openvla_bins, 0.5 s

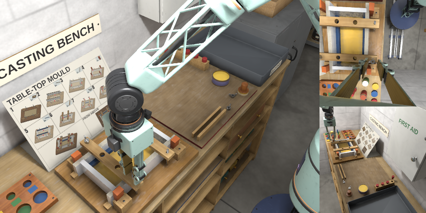R -83 206 980, 0 72 70, 68 51 -52, 37. Camera 996, 0 -72 -70

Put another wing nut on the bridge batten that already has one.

128 132 132 128 128 128 47
